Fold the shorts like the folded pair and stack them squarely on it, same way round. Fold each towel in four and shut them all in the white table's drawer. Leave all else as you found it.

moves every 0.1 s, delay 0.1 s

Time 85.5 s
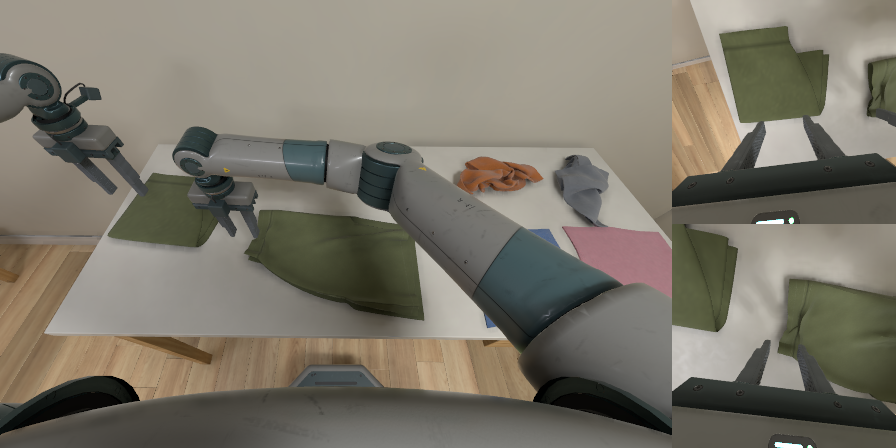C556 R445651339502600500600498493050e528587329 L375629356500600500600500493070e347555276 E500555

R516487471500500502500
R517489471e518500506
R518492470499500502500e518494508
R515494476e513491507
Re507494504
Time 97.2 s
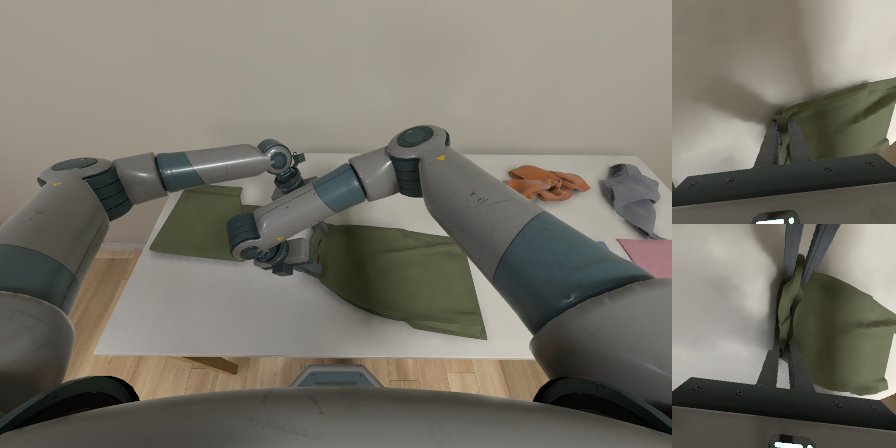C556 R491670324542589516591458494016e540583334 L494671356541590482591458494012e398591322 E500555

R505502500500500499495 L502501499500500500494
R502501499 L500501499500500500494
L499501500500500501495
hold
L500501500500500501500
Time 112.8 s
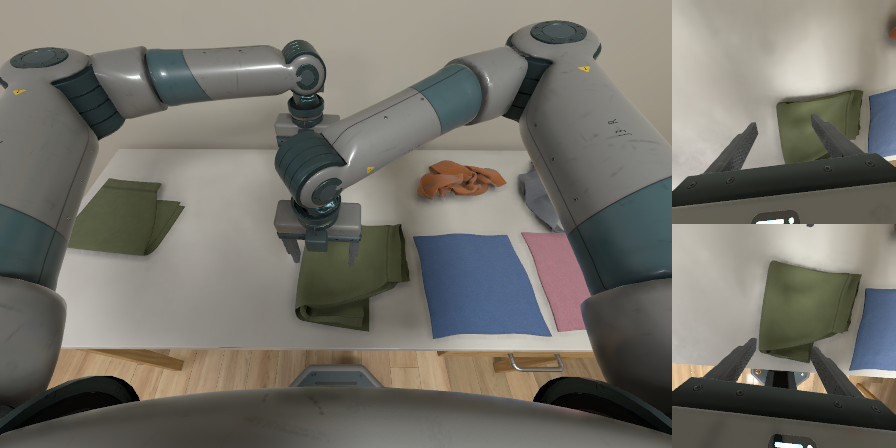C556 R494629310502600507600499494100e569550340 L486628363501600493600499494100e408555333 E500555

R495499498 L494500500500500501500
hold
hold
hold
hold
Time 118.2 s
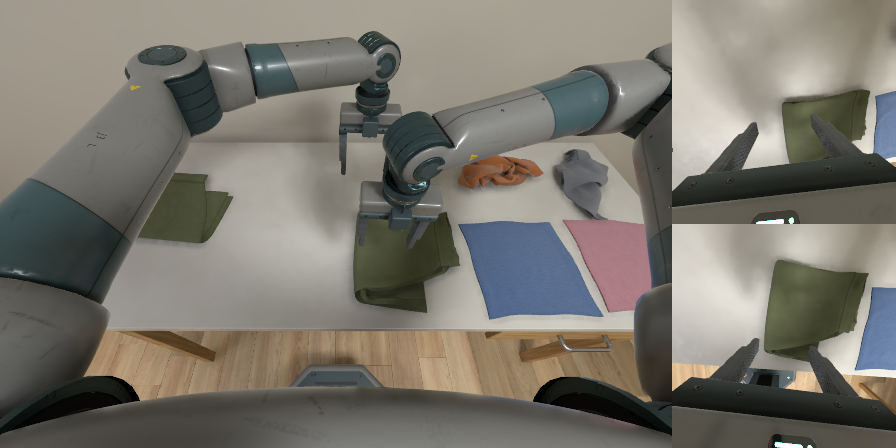C556 R529632319503600507600498494090e608552331 L522632372502600493600498494090e444559340 E500555

R480545482499501492500 L509545474501501491500
R486548486499501491500e459534513 L508548476501501491500e484534497
R493550489500500492500e468533509 L506549480501500491500
R498552494500500492500 L505551483501500492500
R501550496500500493500 L503549487501500492500
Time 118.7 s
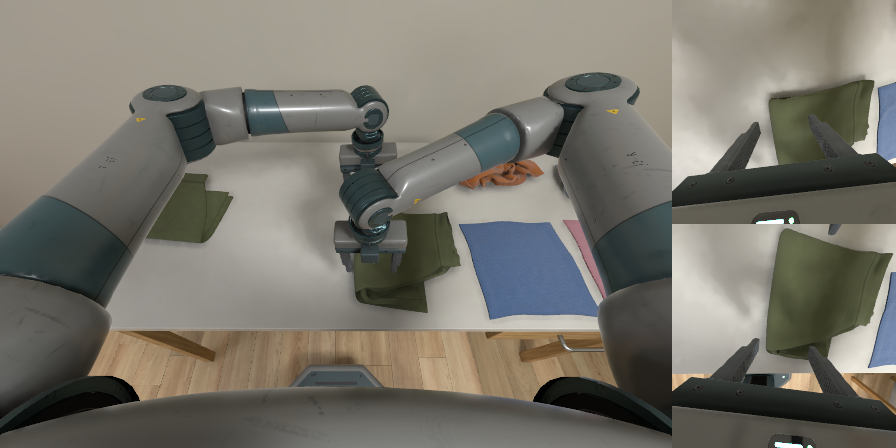C556 R524651314515599506599486493090e592566336 L526652363514599495599486493090e438572338 E500555

R501536498500501495500 L502535492
L501519496
R500505499500500499500
L500500498
hold
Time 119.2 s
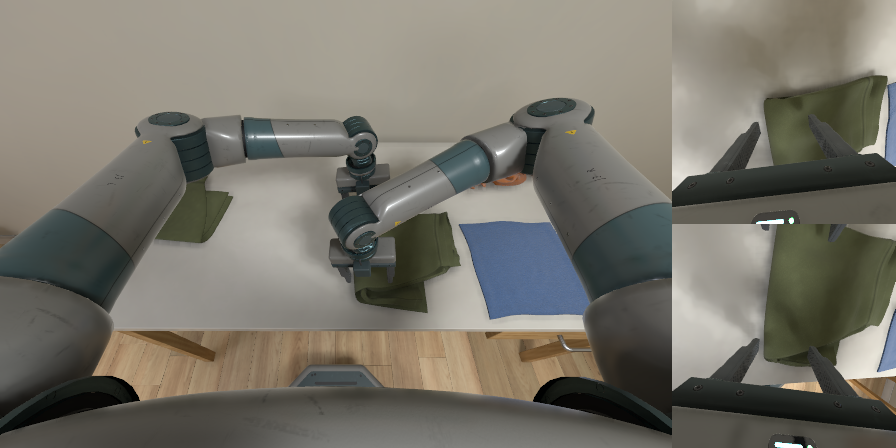C556 R524661314520598505598481493090e588572336 L527661361518598495598481493090e436579337 E500555

hold
hold
hold
R499499500 L499499500
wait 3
R501507505 L501507499
R503514510 L502514500
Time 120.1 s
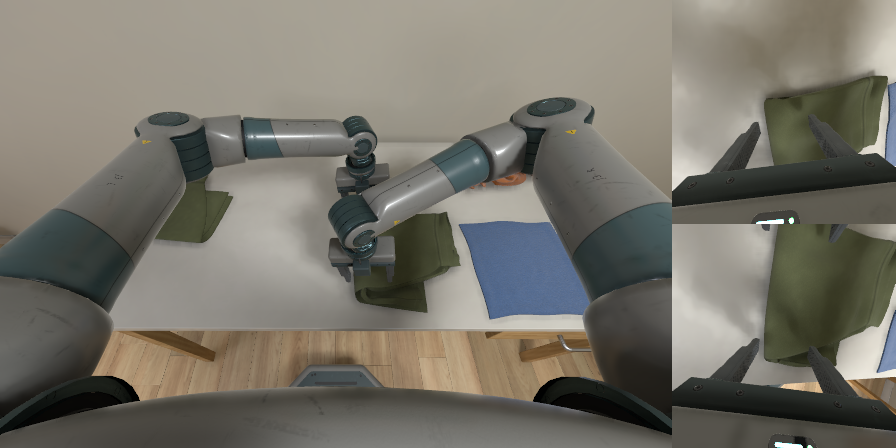C556 R524661314520598505598481493090e588572336 L527661362518598495598481493090e436579337 E500555

R504521510 L503521500
R504521506 L503520500
R502515501 L502515499500500499500
hold
hold
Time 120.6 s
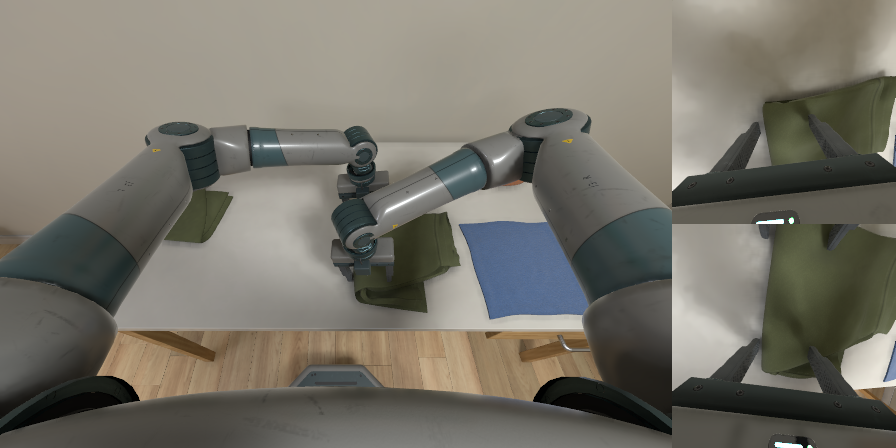C556 R525668317520598505598481493090e590577335 L528668362519598495598481493090e437584335 E500555

hold
L500499499
R500501499 L500500499
L500501499
R500502499 L500501499
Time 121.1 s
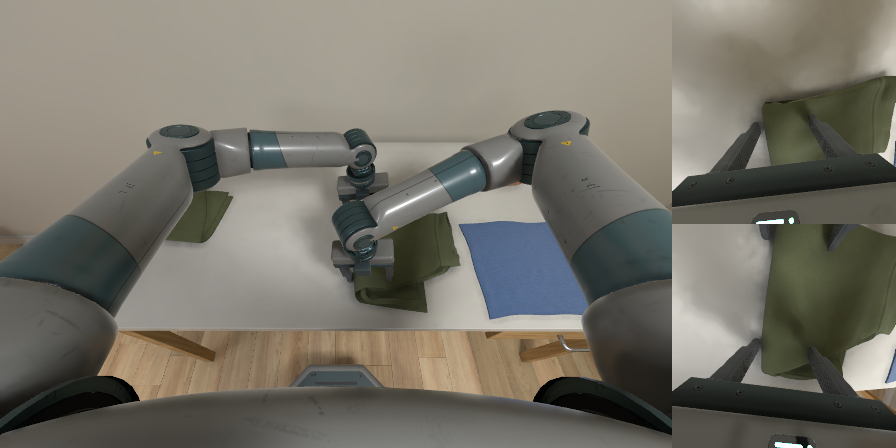C556 R525669317520598505598481493090e590577335 L528669362519598495598481493090e437584336 E500555

R500502499 L500502499
R500502499
R500502499 L501502499
R500502499 L501502499
hold
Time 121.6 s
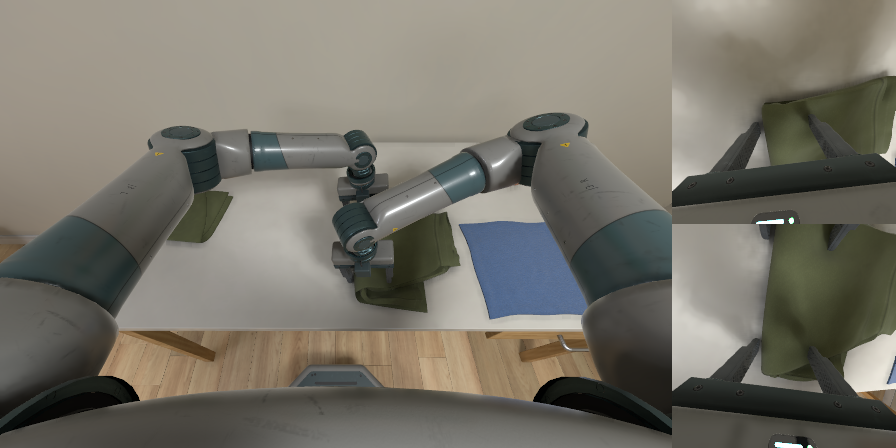C556 R526669317519598505598481493090e590578335 L528670362519598495598481493090e438585336 E500555

hold
hold
hold
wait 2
R506501499500500496478 L506501498500500496478
R510501498500500494500 L510501498500500494500
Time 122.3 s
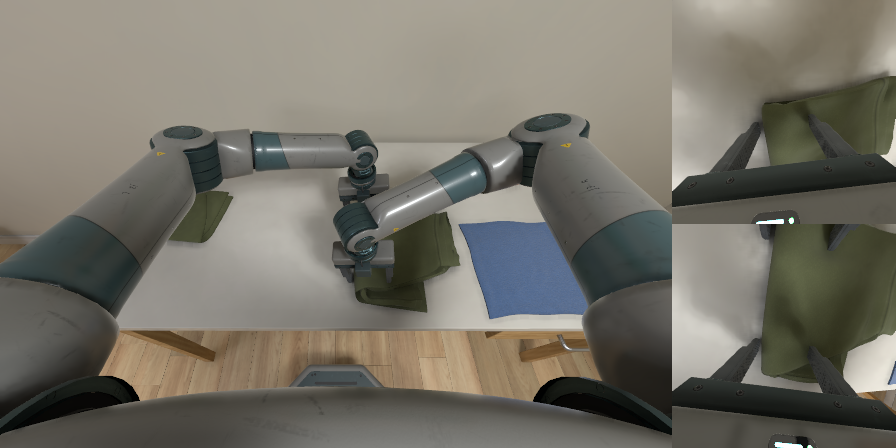C556 R526670317519598506598482493090e590578335 L528670362518598495598482493090e438585336 E500555

R511501498500500493500 L511501498500500493500
hold
hold
R504501499
hold
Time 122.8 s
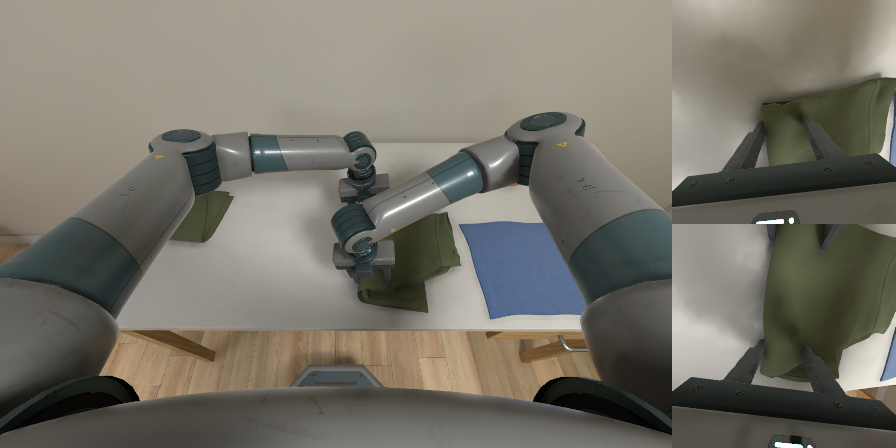C556 R528669317524597506597477493069e589578335 L531670362523597495597477493069e438586335 E500555

hold
hold
hold
hold
R508501499499500494490 L508501498499501493490
R513501498499500489490 L513500497499501489490
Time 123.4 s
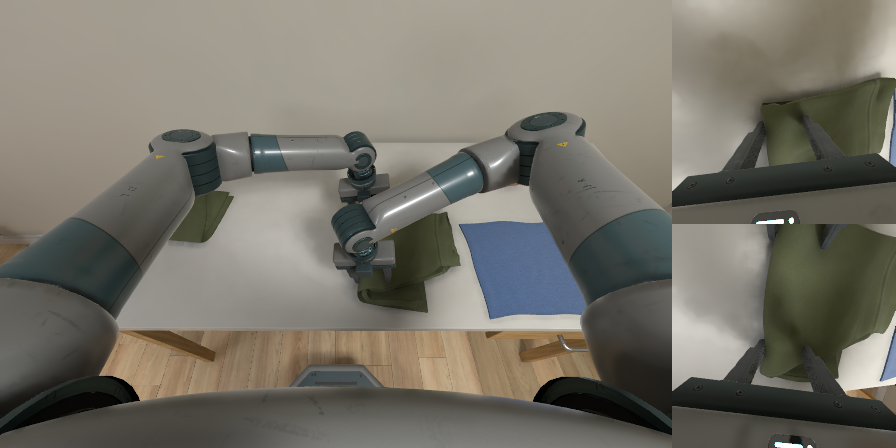C556 R528669317524597506597477493063e589578335 L531670362523597495597477493069e438586335 E500555

R511500498499500489490 L512501498499501489490
L508501498499500492490
R504500499500500497497 L505502499499500496493
R504501499
R503501499500500499500 L503501499
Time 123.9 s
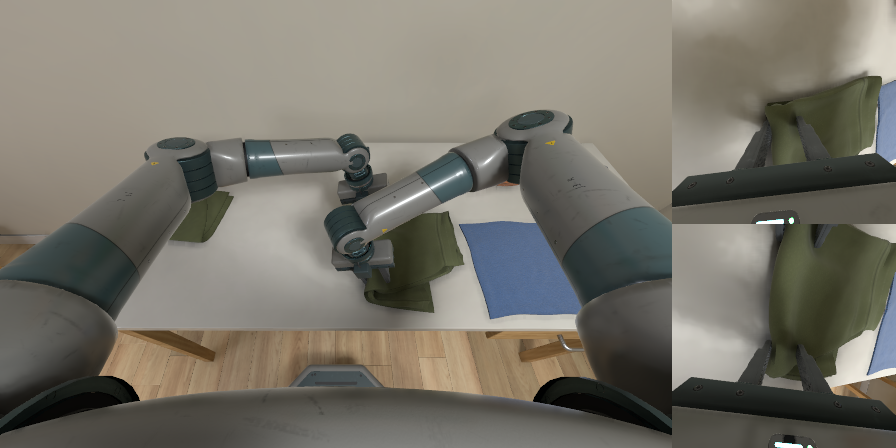C556 R531669317533594505594467493046e585577336 L534669362532594494594467493047e435589334 E500555

hold
hold
hold
R502501500500500499503
R504502499500500498490 L504502499500501498490
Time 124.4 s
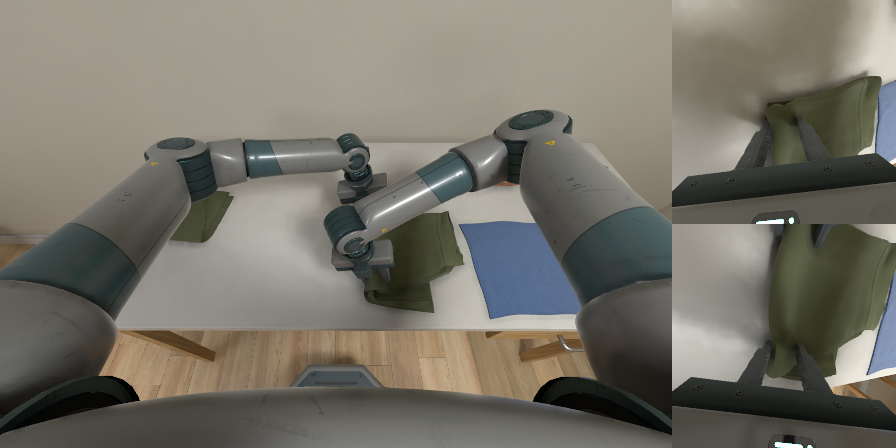C556 R531669317533594504594467493047e585577336 L534669362532594494594467494047e435589334 E500555

R506503499500500496490 L507503498500501495490
R507504499500500495490 L508503498500501494490
R506502499500500496490 L506502499500500495490
R505503499500500497490 L504502499500500497490
R504501499500500499490 L503502500500500499490
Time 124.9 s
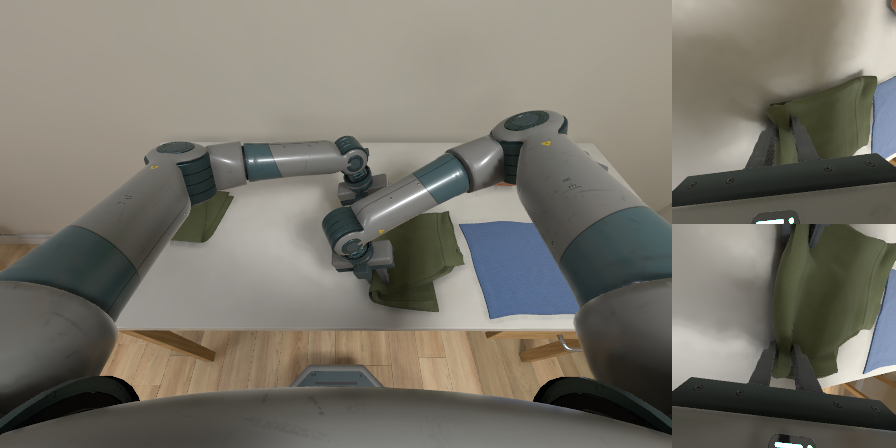C556 R533670317537593504593463493025e584578336 L535670362537593494593463493023e434591333 E500555

R502501499500500499490 L501501500500500500490
R501500499500500500490 L500500500500500500490
R500500499500500500491 L499501499500500500492
R500501499500500500494 L499502499500500500493
R500501499500500500494 L498503500501500501494
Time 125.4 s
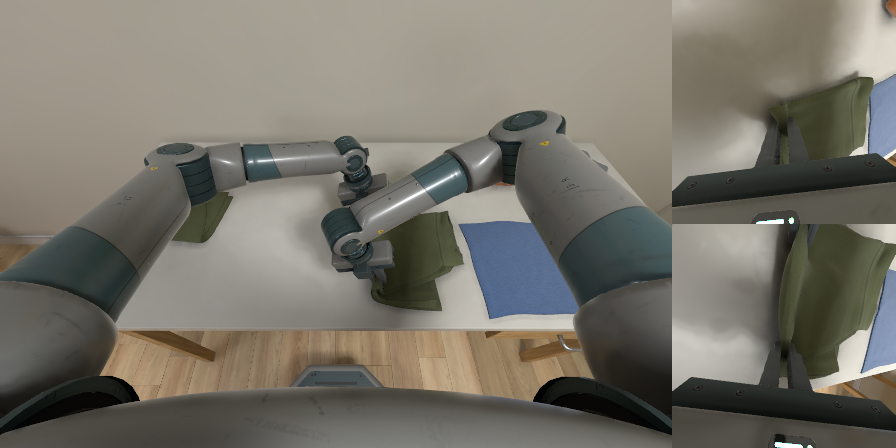C556 R533670317538592504592462493010e583578337 L536670362538592493592462493012e433592333 E500555

R500502499500500500495 L498503500501500501494
R500502499500500501495 L498503500500500501494
hold
L498503500500499501500
hold
